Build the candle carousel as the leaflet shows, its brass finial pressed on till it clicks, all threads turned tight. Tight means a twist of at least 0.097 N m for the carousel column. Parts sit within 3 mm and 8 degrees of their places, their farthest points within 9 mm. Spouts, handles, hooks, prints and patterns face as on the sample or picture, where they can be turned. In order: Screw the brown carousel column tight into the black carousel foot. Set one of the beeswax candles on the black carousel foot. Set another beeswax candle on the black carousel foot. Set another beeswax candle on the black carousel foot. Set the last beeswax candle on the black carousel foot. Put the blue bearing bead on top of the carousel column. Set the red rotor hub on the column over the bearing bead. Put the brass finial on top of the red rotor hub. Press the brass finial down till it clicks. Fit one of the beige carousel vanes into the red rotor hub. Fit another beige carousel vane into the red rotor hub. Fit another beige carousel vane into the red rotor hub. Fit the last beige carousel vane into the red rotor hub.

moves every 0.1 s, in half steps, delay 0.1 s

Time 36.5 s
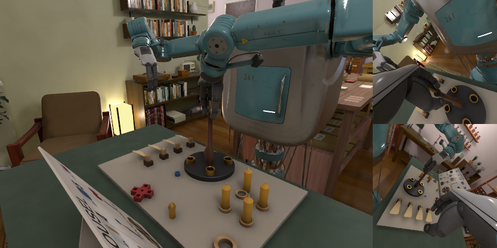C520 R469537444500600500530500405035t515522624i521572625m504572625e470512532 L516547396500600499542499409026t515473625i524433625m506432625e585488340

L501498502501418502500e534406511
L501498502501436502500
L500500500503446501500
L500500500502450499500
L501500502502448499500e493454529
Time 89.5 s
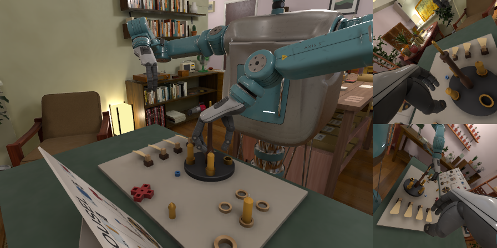C520 R468537444500600500530500405035t515522624i521572625m504572625e470512532 L519564374500600500600500495036t515479624i524428625m506428625e601494334

L537508404e571492492
L538510401e570490494
L538510405e561494498
L534510413e552502499
L525508433e532502501
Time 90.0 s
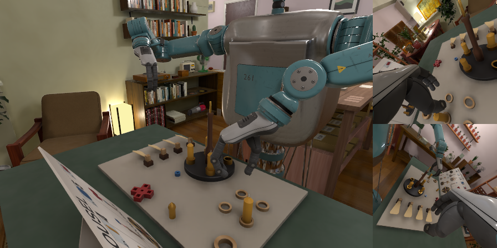C520 R469537444500600500530500405035t515522624i521572625m504572625e470512532 L528567348500600500600500495037t515479624i524428625m506428625e618493332

L517508453e520498501
L510502472e513498501
L506502484
L503502491
L503502493
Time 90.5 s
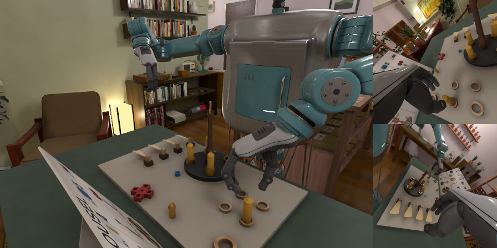C520 R469537444500600500530500405035t515522624i521572625m504572625e470512532 L531568341500600500600500495037t515479624i524428625m506428625e621494332

hold
L500500500
hold
hold
L499516503
L499534503
